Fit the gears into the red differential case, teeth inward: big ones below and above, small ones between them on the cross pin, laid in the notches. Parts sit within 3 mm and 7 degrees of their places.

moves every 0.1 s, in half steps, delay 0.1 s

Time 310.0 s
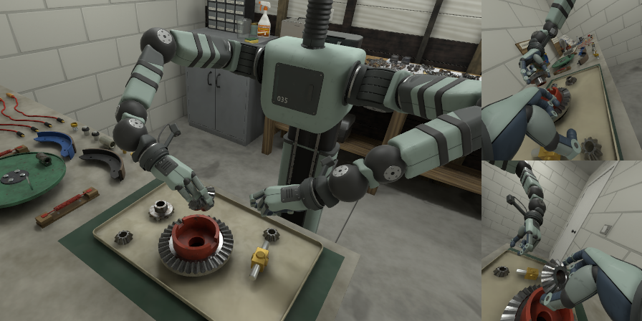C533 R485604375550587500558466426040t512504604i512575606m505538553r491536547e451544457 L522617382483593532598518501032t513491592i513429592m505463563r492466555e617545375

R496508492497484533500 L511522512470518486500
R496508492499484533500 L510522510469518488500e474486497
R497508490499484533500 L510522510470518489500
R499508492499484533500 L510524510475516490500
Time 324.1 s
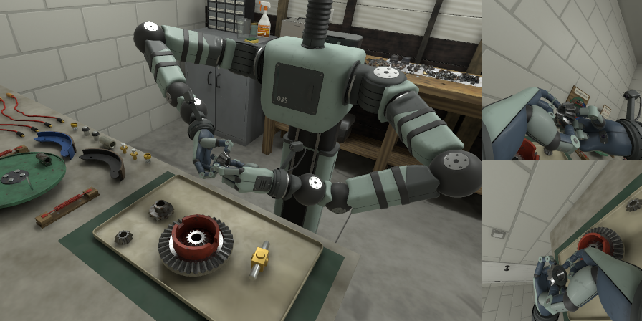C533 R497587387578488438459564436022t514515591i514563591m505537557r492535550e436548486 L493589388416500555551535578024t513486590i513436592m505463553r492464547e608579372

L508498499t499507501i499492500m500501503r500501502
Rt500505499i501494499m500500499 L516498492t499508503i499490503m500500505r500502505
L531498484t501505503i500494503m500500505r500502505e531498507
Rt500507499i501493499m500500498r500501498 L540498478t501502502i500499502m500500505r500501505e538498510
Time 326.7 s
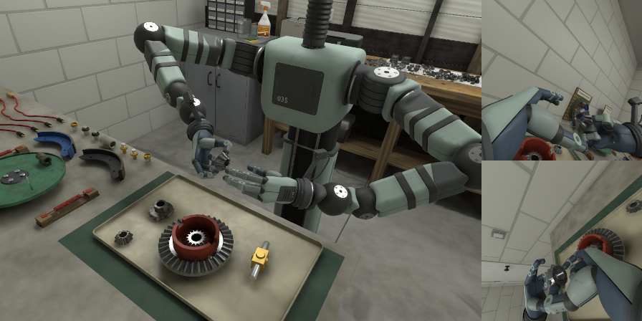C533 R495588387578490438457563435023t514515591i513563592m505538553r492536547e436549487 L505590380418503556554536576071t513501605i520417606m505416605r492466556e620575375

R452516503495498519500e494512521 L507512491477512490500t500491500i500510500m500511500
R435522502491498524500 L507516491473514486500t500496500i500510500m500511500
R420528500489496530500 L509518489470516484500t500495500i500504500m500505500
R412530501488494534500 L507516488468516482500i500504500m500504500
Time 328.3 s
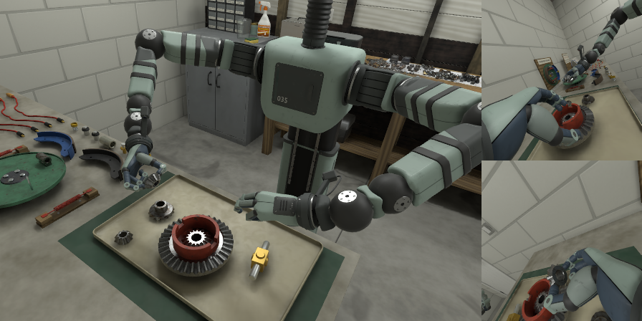C533 R457603387579521443439523424023t514515591i513563592m505538553r492536547e433554496 L513608369466582547593538502047t513490605i520430606m506431605r492466556e612551372

L508518493468516482500
L508518493468516482500
L509520492470516484500
L509520492470518484500
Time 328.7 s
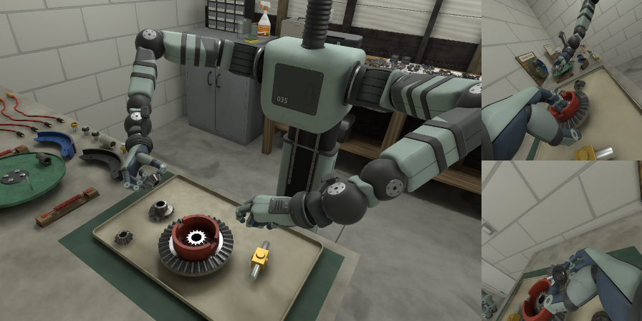C533 R457603387579521443439523424023t514515591i513563592m505538553r492536547e433555496 L515612366481594530596525484047t513490605i520430606m506431605r492466556e606544373

L509520492470518484500
L508520493468516485500
L508520493468516485500
L509520495474514487500
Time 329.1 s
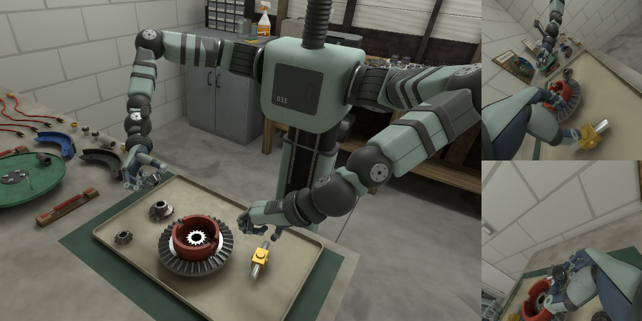C533 R457603387579521443439523424023t514515591i513563592m505538553r492536547e433555496 L517617364494599509594509468047t513490605i520430606m506431605r492466556e599537375

L508522496480510489500
L504524498489506494500
L503522500495502496500
L502514501
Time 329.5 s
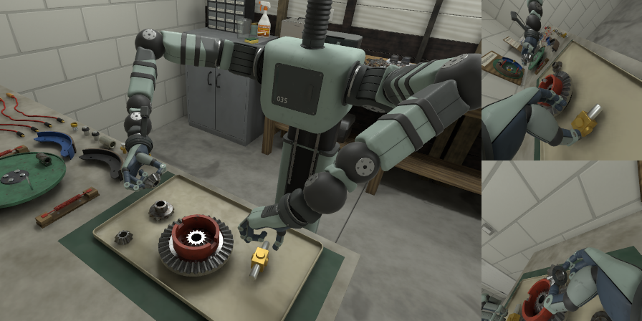C533 R457603387579521443439523424023t514515591i513563592m505538553r492536547e433555496 L518622363500600500593500463047t513490605i520430606m506431605r492466556e595536375

hold
hold
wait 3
R503496500
L504498501
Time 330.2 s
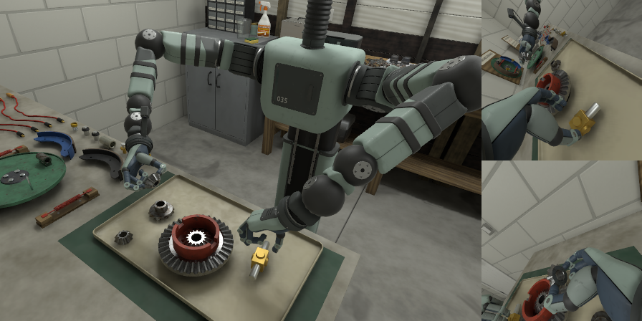C533 R457603387579521443439523424023t514515591i513563592m505538553r492536547e433554496 L517623363500600500593500463047t513490605i520430606m506431605r492466556e595536375

hold
R503498502
L502500501
hold
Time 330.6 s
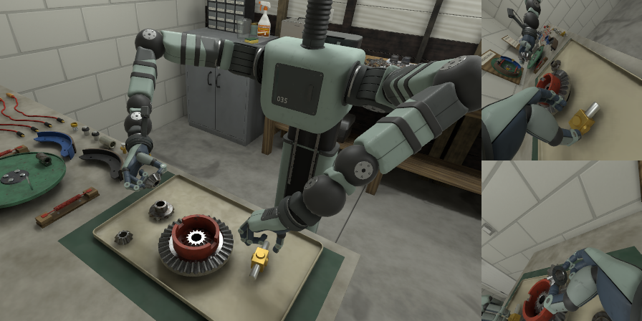C533 R457603387579521443439523424023t514515591i513563592m505538553r492536547e433554496 L518623362500600500593500463047t513490605i520430606m506431605r492466556e595536375

L500508500
L500516500
L500526500
L500532500
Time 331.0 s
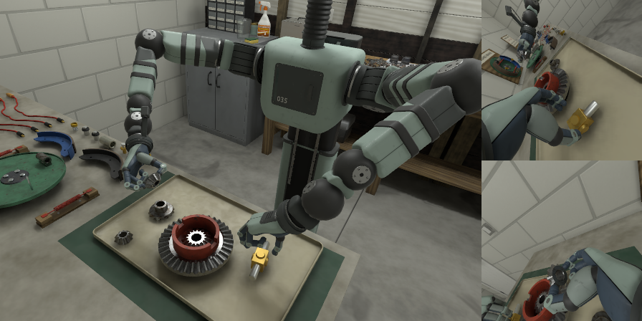C533 R457603387579521443439523424023t514515591i513563592m505538553r492536547e433554496 L517626362500600500593500463047t513490605i520430606m506431605r492466556e594538374

L502536501
L502534501t500498500i500501500m500502500
L502526501t500495500i500504500m500505500
L503516502i500504500
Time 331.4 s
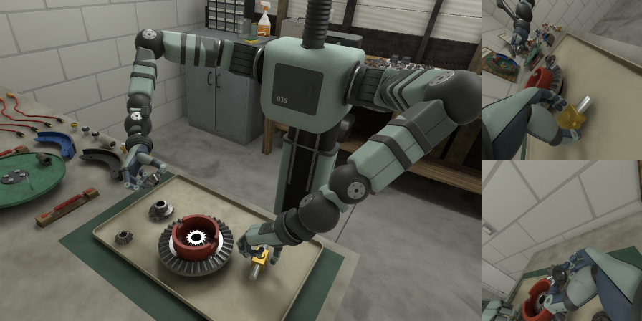C533 R457603387579521443439523424023t514515591i513563592m505538553r492536547e433554496 L517633362500600500593500463044t513489605i520432606m506433605r492466556e592542373

L503508502t500496500i500505500m500505500
Lt500496500i500505500m500505500
Lt500496500i500506500m500506500
Lt500496500i500506500m500501500
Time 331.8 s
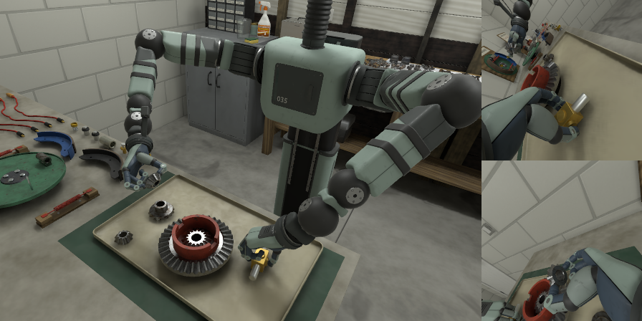C533 R457603387579521443439523424023t514515591i513563592m505538553r492536547e433554496 L517634362500600500593500463034t513484605i520438606m506438606r492466556e592543373

Lt500499500i500502500m500501500
Lt500492498i500504499m499504498r500500499
Lt501484496i499507498m499509497r500500497
Rt499507499r500500499 Lt502478494i499510497m499511496
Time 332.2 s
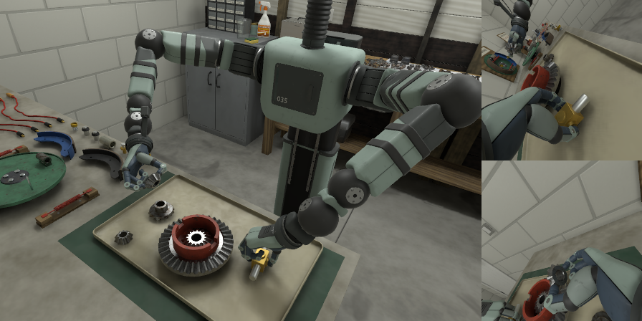C533 R457603387579521443439523424023t514515591i513563592m505538553r492536547e433554496 L517634362500600500593500463032t512484604i520439606m505439605r492466554e592543373

R504500501 L502496501t502480495
R512504497 L502486501t502479495i499510498r500500498
R523508490 L502472501500498500500r500500498e510496500
R535510482 L495460503502492501500r500500498e510488503
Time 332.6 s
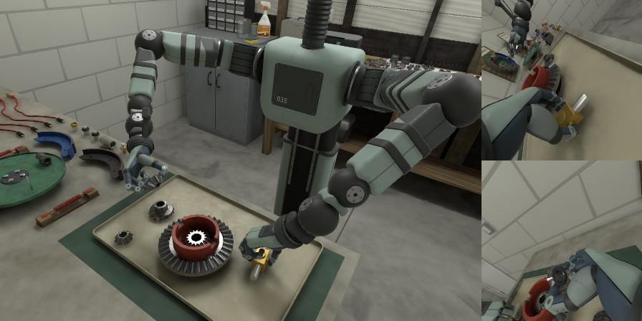C533 R459604386579521443439523424023t512515591i514563591m505538553r492536547e433555494 L517632362500600500593500464031t513483604i520439605m505440605r492466552e593542373

R541512477 L489452504503484502500
R536510480 L481456505506476502500r500500498
R524504486 L472462506508468503500
R512500494t502507498 L469470506509464502500
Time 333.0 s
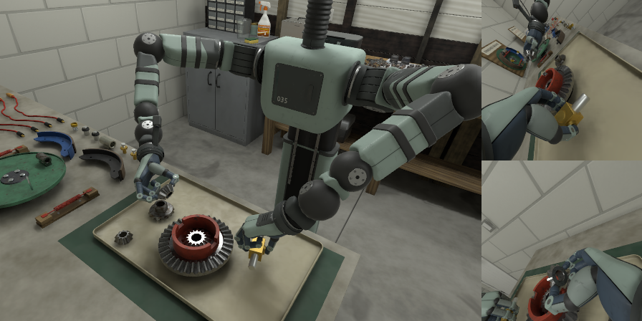C533 R466606381579521443439523424023t512515591i514562591m505538553r492536547e434556488 L513624363498600504598503480031t513483604i520439605m505440605r492466549e595539374

L471474508509466502500r500499498
L470474509509466505500
L470476509509464505500
R503498502 L471478508508464503500
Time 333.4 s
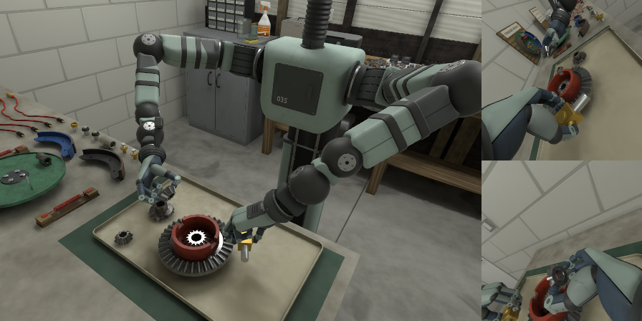C533 R466606381579521443439523424023t513515591i514562591m505538553r492536547e434556487 L506620364494599510600505506031t513483604i520439605m505440605r492465548e594537374

L472478506508466503500t501480495m500510497r500499499
L473480509508466503500
L473480509509464502500
L471482508509464502500
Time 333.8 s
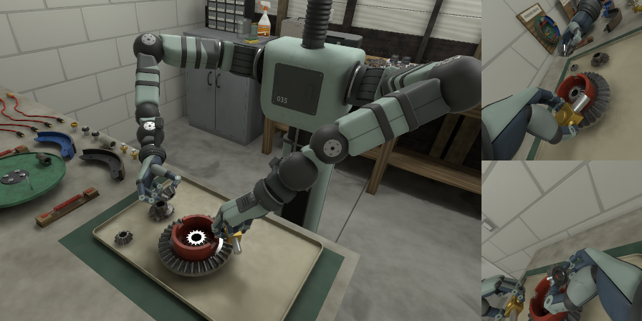C533 R466606381579521443439523424023t513515591i514562591m505538553r492536547e434556487 L500616366490599513595505532031t512483604i520439605m505439605r492464547e590536375

L471482508509466505500e473502502
L473484509508466503500e473502502
L473484509508464503500
L471486508508466503500
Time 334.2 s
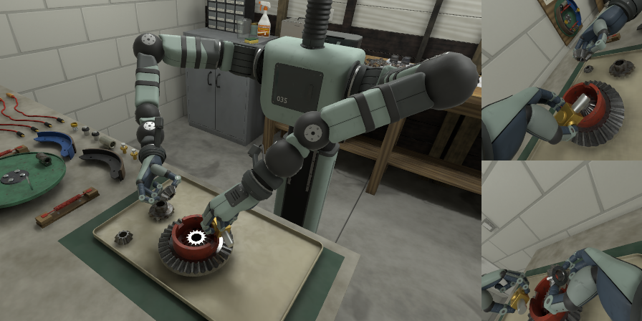C533 R466606381579521443439523424023t513515591i514562591m505538553r492536547e434556487 L493613367484597516583505555031t512483604i520440605m505439605r492464547e585535376

L471488508509466505500
L473490509509466502500
L474490507509466502500
L478492505506470502500
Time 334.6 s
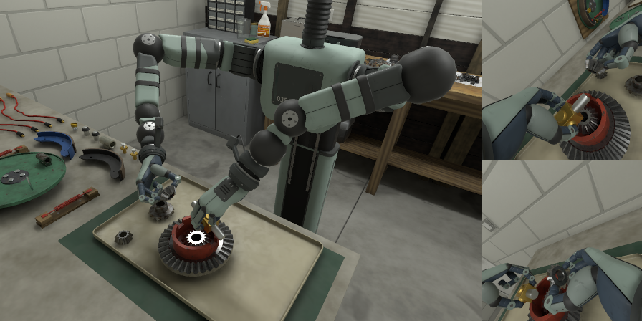C533 R466606381579521443439523424023t513515591i514562591m505538553r492536547e434556487 L487612369478596518567502574031t512483604i520439605m505439605r492464547e576534379

L482496506505476504500
L489496504503484502500
L495496503503490500500
hold
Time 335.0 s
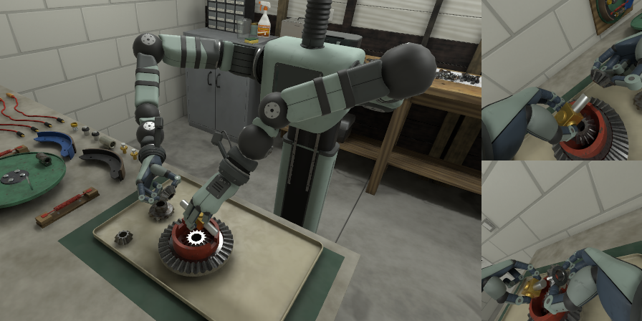C533 R466606381579521443439523424023t513515591i514562591m505538553r492536547e434556487 L483611369475595517556500583031t512483604i520440605m505439605r492464547e571533380

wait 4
L504496501
hold
L504496501
hold
hold
R512498497498502499500 Lt503480495
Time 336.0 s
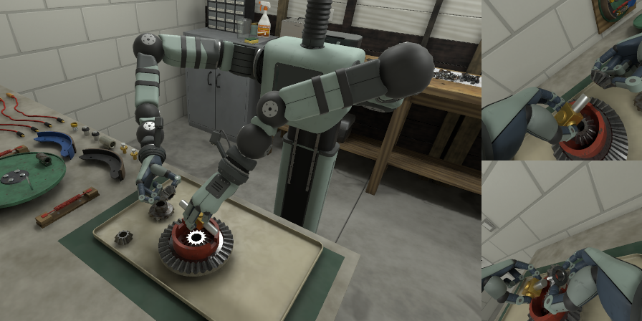C533 R466606381579521443439523424023t513515591i514562591m505538553r492536547e434556487 L483612369475595517556500583031t512483604i520440605m505439605r492464547e571533380

R522500495
R526500493
R525500492498500499500
R522502492
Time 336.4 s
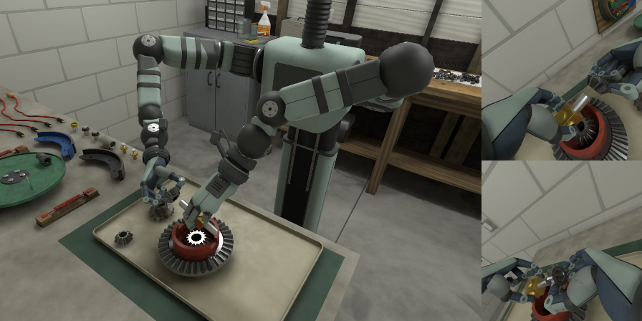C533 R470607380579520442439523424023t513515591i514562591m505538553r492536547e435557484 L483611369475595517556500583031t513483604i520439605m505439605r492464547e571533380

R519504492
R517504491
R519504489
R523504487
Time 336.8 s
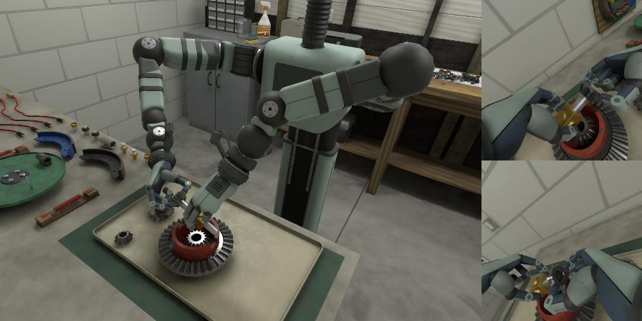C533 R473608377579519442439523424023t513515591i514562591m505538553r492536547e436558481 L483611369475595517556500583031t513483604i520439605m505439605r492464547e571533380

R523506487
R522506489
R518504494
R511500496
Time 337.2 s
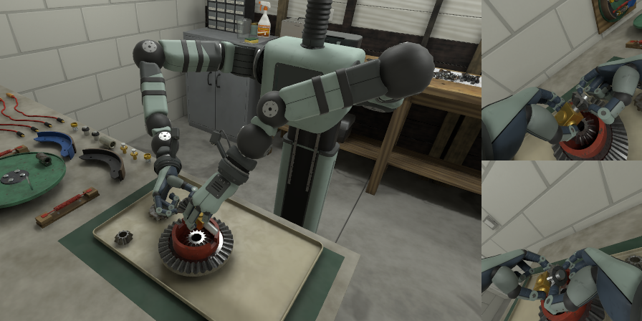C533 R477610374579519442439523424023t513515591i514562591m505538553r492536547e437559477 L483612369475595517556500583031t513483604i520439605m505439605r492464547e571533380

hold
hold
hold
Rt501504499i501496499
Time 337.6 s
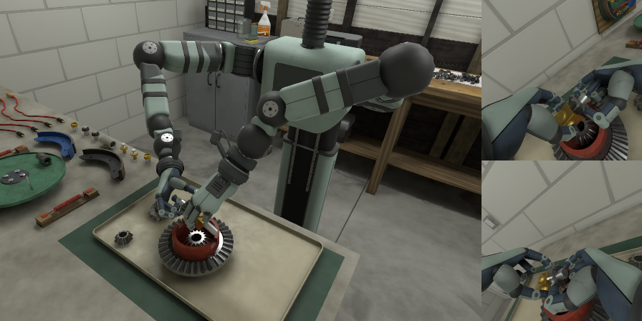C533 R478610374579519442439523424023t513515591i514562591m505538553r492536547e437559477 L483611369475595517556500583031t513483604i520439605m505439605r492464547e571533380

Rt499500500i500499500
Rt500499500i500501500
hold
Rt500498500i500502500
R499498504t500498500
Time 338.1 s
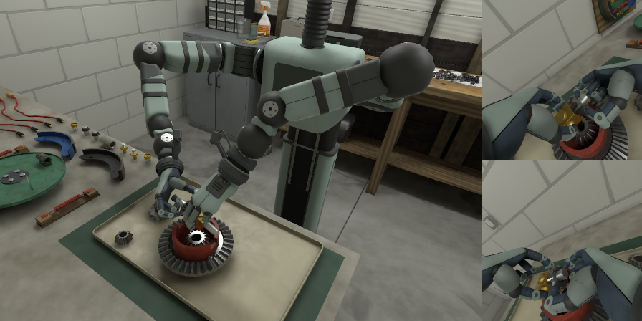C533 R478610374579519442439523424024t513514591i513564592m505538553r492536547e437559477 L483612369475595517556500583031t513483604i520439605m505439605r492464547e571533380

R493494509t499495500i499505500
R482490516t500499500i500502500m500499504r500499504 Li498511497
R467484525t500497500i499504500m500499506e489498533
R458484530499498504500t500498500i500503500m500499506r500499504 L502496501
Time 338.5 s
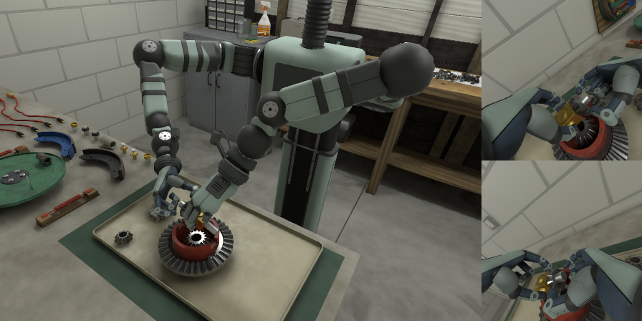C533 R475608376579519442439523424029t513511591i513567592m505537555r492535548e436558481 L483612369475595517556500583031t513483604i519439605m505440605r492464547e571533380

R461490523500490513500m500500505r500499505 L499504502
R468498511500482523500m500500504 L496516499500498500500
R474504500499478527500r500499504 L495524496498498499500
R478506495498476529500 L497526498497500495500
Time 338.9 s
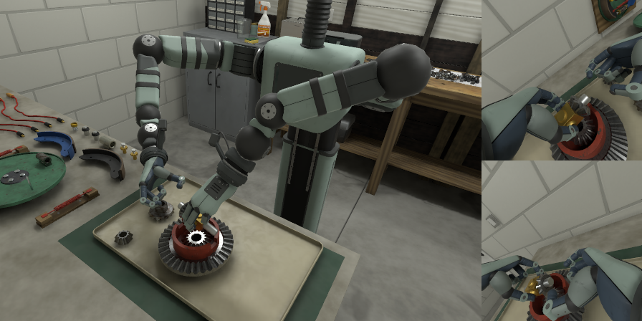C533 R466608380581528449443516419032t513509591i513570592m505536561r492534554e435555485 L482614369475595517555500583031t513483604i519440605m505440605r492464547e569536380

R480508497496476530500 L499524502493500492500
R481508498496476530500 L501520506492500491500
R483508499498476532500 L501514506492500488500
R483506496498476529500 L500510503493500487500
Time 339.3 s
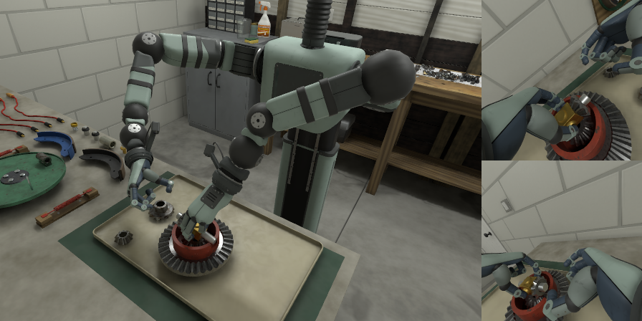C533 R462610379581545462456503410032t512509591i513570592m505536562r492534555e437553480 L481620369481597512555500583031t513483604i519440605m505440605r492464547e563537383

R483508496498476529500 L500508503491500485500
R483508496496476530500 L500506503490500487500
R483506496498476532500 L500502503493500489500
R484506498498478532500 L500498503495500493500
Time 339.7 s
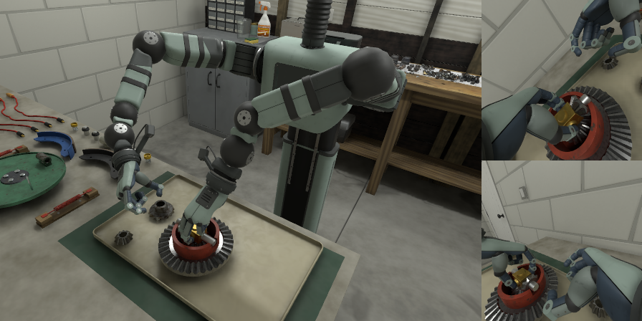C533 R457613379575561475473494404032t512509591i513570592m505536562r492534555e439551475 L481623369491599506555500583031t513483604i519440605m505440605r492464547e557537386

R484508498498478529500 Lt501479494
R484508498498476529500 L503496502498500499500
R484510498499476530500
R484508498498476532500
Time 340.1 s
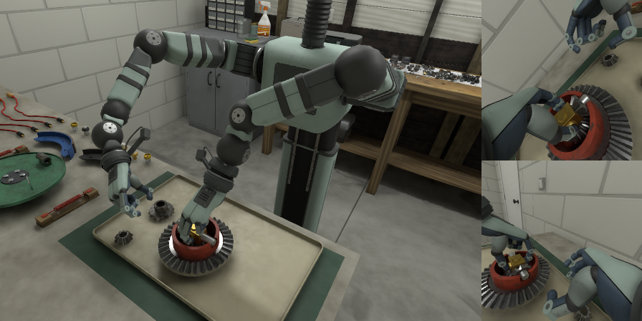C533 R452616379563576486492489401032t512509591i513570592m505536562r492534555e442549469 L481623369494600504555500583030t512483604i519440605m505440605r492464547e555537387

R484508498496476530500
R486508499496476530500
R486508499498476529500
R486508499498478529500 L503496500
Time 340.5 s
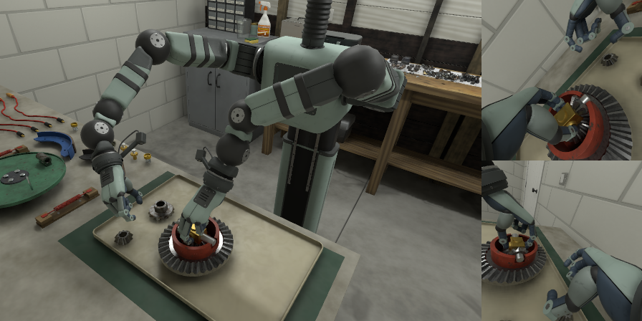C533 R448619378547588494512487402032t512509591i513570592m505536562r492534555e445549464 L481623369494600504555500583030t512483604i519440605m505440605r492464547e555537387

R486510499498478532500
R486508499498476532500
R486508499498476529500
R486508499498476529500
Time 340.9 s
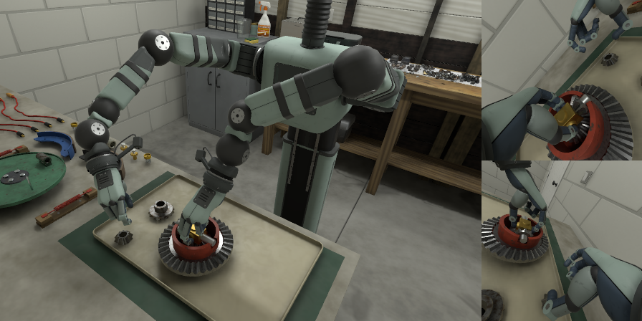C533 R443621378527596499531490406032t512509591i513570592m505536562r492534555e448548459 L481623369494600504555500583030t512483604i519440605m505440605r492464547e555537387

R486510499498478529500
R487510500498478529500
R490514500497480526500
R492514501497484520500
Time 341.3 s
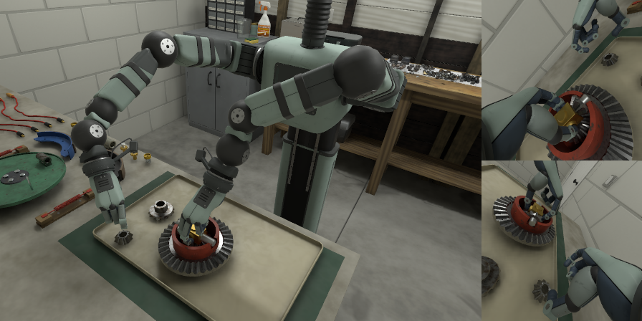C533 R439624377507600500548497412032t512509591i513570592m505536562r492534555e452548455 L481623369494600504555500583030t512483604i519440605m505440605r492464547e555537387

R498518503498492512500
R500520503
R503512502
hold
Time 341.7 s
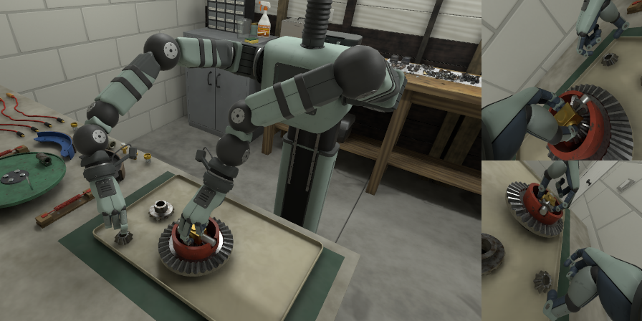C533 R437629377500600500553500415032t512509591i513570592m505536562r492534555e452550454 L481623369494600504555500583030t512483604i519440605m505440605r492464547e555537387

hold
hold
R503498502
R503500502 L503498502t501484496i500508498m500507498
R504508501 Lt500495499i500503499m500503499
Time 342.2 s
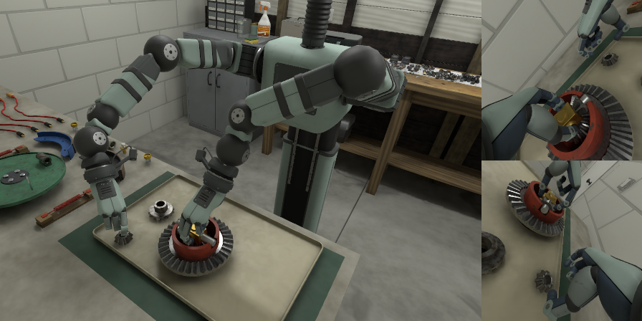C533 R437629377500600500552500415032t512509591i513570592m505536562r492534555e452550454 L481623369494600504555500583031t512483604i519440605m505440605r492464547e555537387

R504516501 L503498502t500501500i500499500m500499500
R507526501
R507532501 Li500499500m500499500
R504534501 Lt500501500i500499500m500499500
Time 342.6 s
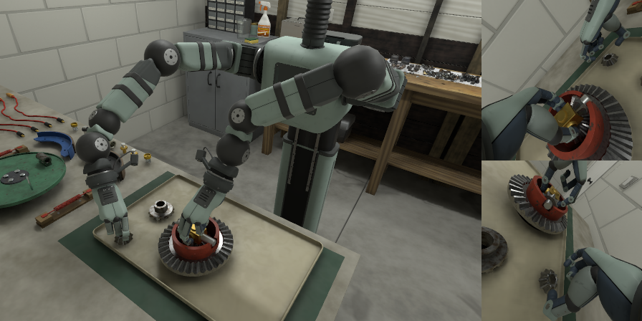C533 R438634377500600500552500415032t512509591i513570592m505536562r492534555e452554452 L481623369494600504555500583034t512485604i519438605m505438605r492464547e555537387

R502532501t500502500i500498500 Lt500502500i500497500m500497500
R503526502t501505500i500495500 L503490500t500506500i500494500m500495500r500501502
R503518502 L503480500t501504500i500495500r500502505
R503508502i501495500 L504466501r500502507
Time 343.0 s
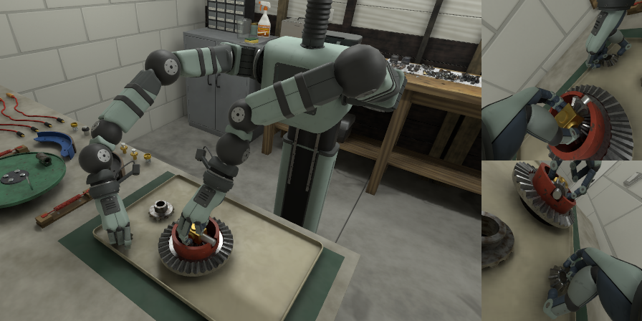C533 R438640377500600500552500415027t513512591i513566592m505536562r492534555e452559452 L481621369494600504555500583043t512489605i519433605m505434605r492465549e556536388

Rt500500499i501495500 L506456502t501500500i501499500
Ri501495500 L511456499r500500504
Ri500499500 L517462498
Rt500503500i500498499 L517470498
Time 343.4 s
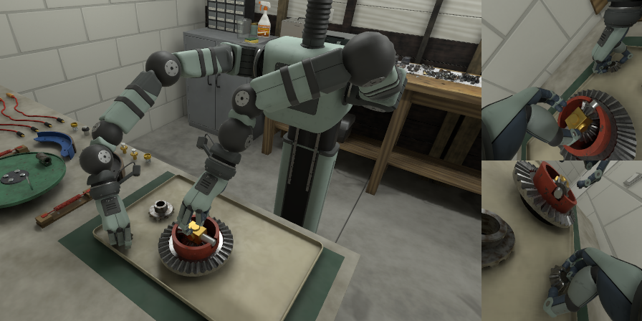C533 R438640377500600499552499415025t513512590i514563592m505536561r492534555e452559452 L483612369494600504555500583044t513489604i520432605m505433605r492466555e559530388

Rt500505500i500497499m500500499r500500498 L513480500e514496496
Rm500500498 L509492502
Rt500505499i500496499m500500497r500500497 L504498501
hold
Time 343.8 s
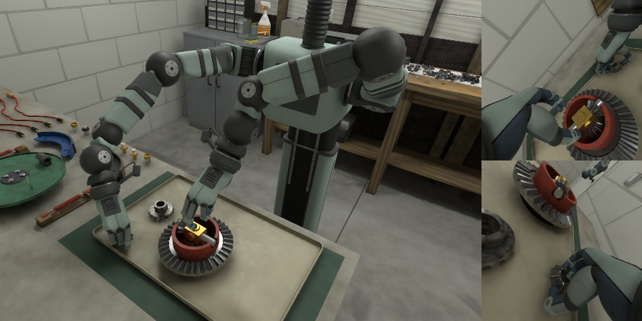C533 R438640377500600499552499415023t513514590i514563591m505536559r492534553e452559452 L484610369494600504555500583044t513489604i520432605m505433605r492466555e561529388

Rm500500498r500500498
Rt500503500m500500498r500501498
Lt500502501i499497501m500504498
Lt499508501i497490501m499518490
Lt500516500i496485500m499528474
Lt500518498i495484498m500525466
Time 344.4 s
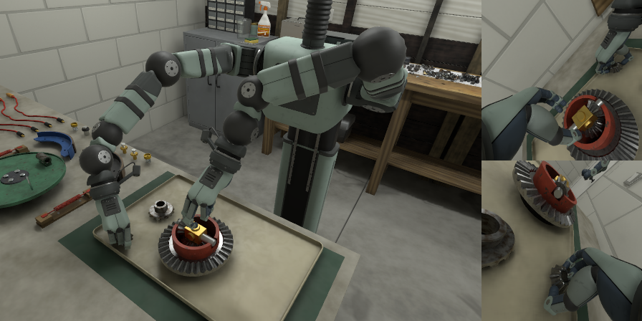C533 R438640377500600499552499415023t513514591i513563591m505536557r492535551e452559452 L484610369494600504555500583046t512494605i518425606m505444599r492466555e561529388

Li495488498m501513472
Lt500507498m501504485
Lm500502494
Lm500500495
